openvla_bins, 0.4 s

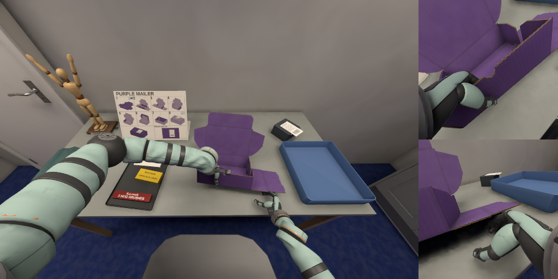R 236 265 653, -56 2 83, 75 -42 52, 46, tips 13 10 104, 18 69 106, 4 68 105. L 34 195 645, 11 92 37, -16 38 -91, 0, tips 13 -34 105, 16 -43 104, 4 -43 105. Base. Head 0 45. Camera 685, 0 -67 -74

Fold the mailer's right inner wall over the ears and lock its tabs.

126 124 123 130 125 113 146 128 128 128 128 128 128 128 128 128 125 150 139 166 131 124 2 128 128 128 128 128 128 128 128 128 128 128 128 128 128
